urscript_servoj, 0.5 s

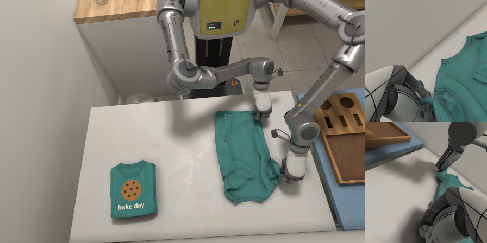R joints 87 17 -97 116 44 -89 124, 513 128 26, -1 0 -100, 100 0 -1, 0, tips 19 53 130, 27 64 136, 6 62 134, -11 57 132. L joints 94 42 -119 86 55 -30 84, 795 146 36, 0 0 -100, -99 17 0, 0, tips 19 -52 130, 25 -65 137, 4 -56 135, -11 -53 131. Torso joints 650. Base. Camera 964 -202 938, -45 -4 -89, 8 99 -8
servoj([1.5146, 0.3005, -1.6988, 2.0164, 0.7669, -1.5508, 2.1698]) # right
rq_move(255) # right
set_thumb([0.019, 0.053, 0.130]) # right
set_index([0.027, 0.064, 0.136]) # right
set_middle([0.006, 0.062, 0.134]) # right
set_ring([-0.011, 0.057, 0.132]) # right
servoj([1.6483, 0.7405, -2.0841, 1.4964, 0.9672, -0.5246, 1.4674]) # left
rq_move(255) # left
set_thumb([0.019, -0.052, 0.130]) # left
set_index([0.025, -0.065, 0.137]) # left
set_middle([0.004, -0.056, 0.135]) # left
set_ring([-0.011, -0.053, 0.131]) # left
set_torso([0.650])
set_base([0.000, 0.000, 0.0000])

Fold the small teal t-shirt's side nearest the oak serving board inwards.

servoj([1.5101, 0.2939, -1.7019, 2.0080, 0.7609, -1.5480, 2.1706]) # right
set_thumb([0.023, 0.084, 0.110]) # right
set_index([0.020, 0.036, 0.123]) # right
set_middle([0.006, 0.050, 0.129]) # right
servoj([1.6352, 0.7424, -2.0807, 1.4920, 0.9528, -0.5227, 1.4715]) # left
set_thumb([0.023, -0.082, 0.111]) # left
set_index([0.020, -0.034, 0.122]) # left
set_middle([0.005, -0.045, 0.128]) # left
set_base([0.000, 0.000, 0.0001])
